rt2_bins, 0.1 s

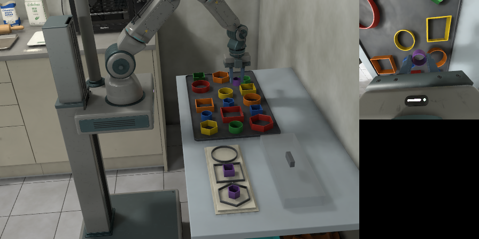R 542 154 101, 0 0 -100, 100 0 0, 36. Base. Camera 255 -1524 949, 1 85 -52, 100 -5 -6

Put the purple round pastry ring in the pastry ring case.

0 123 110 128 128 128 128 181 128 128 128
